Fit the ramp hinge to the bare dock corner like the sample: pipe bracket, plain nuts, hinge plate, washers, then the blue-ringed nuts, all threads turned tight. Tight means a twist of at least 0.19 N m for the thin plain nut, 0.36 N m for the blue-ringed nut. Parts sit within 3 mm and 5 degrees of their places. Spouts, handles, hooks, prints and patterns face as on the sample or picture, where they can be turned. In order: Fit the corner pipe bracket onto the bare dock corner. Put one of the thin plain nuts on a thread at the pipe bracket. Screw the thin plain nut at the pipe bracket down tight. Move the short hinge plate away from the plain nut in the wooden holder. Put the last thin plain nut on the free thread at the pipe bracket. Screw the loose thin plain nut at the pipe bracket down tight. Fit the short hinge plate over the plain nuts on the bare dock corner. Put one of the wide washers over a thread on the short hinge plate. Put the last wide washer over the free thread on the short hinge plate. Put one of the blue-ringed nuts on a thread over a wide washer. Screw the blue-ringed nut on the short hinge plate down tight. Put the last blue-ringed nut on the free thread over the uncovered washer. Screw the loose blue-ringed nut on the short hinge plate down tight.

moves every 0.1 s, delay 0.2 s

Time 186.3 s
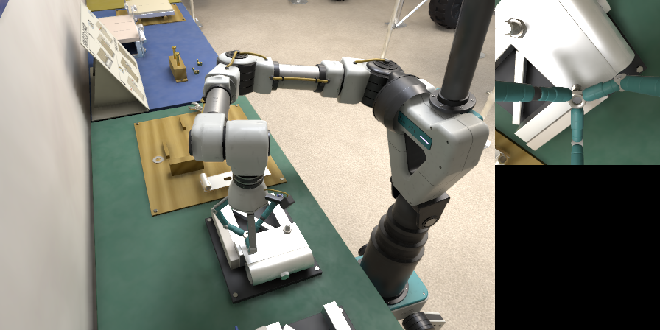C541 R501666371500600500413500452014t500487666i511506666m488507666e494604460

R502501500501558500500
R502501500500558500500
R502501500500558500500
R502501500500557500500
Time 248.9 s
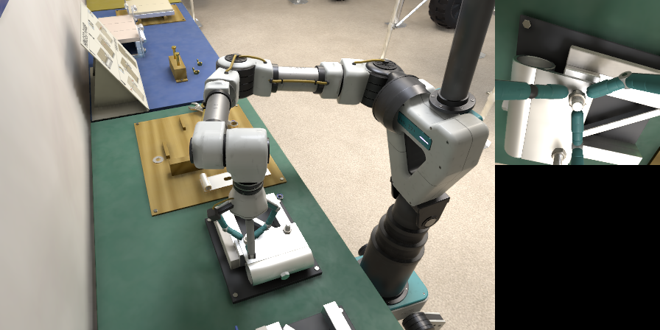C541 R501670372500600500469500595025t500481668i516509667m483510668e494607460

R501499500500426500500
R501499500500425500500
R501499499500425500500
R501499499500425500500
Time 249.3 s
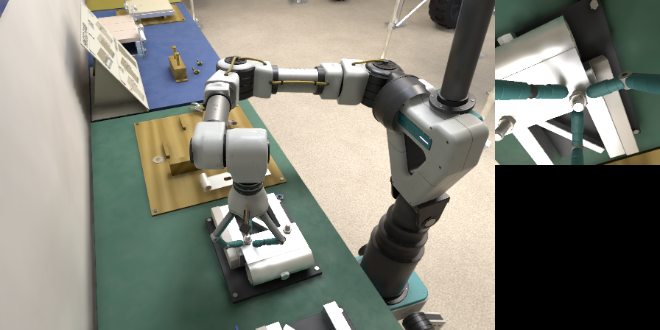C541 R501670372500600500407500536025t500481668i516509667m483510668e494609459

R501499499500426500500
R501499500500426500500
R501499500500430500500e500499501
R501499499500450500500
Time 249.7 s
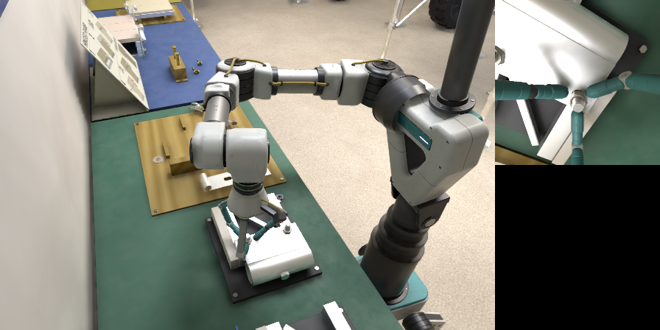C541 R501670372500600500414500449025t500481668i516509667m483510668e494610459

hold
hold
hold
hold
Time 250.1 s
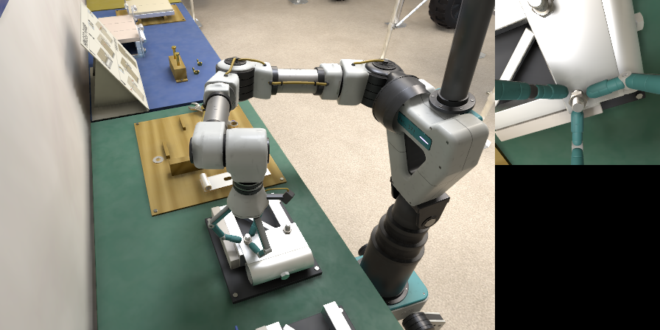C541 R501670372500600500453500412025t500481668i516509667m483510668e494609459

R502499500500503500500t500503500i498499500m503499500
R501499500500508500500t500505500i496498500m504498500
R501499500500524500500t500505500i496498500m504497500
R501499499500541501500t500505500i496498500m504497500
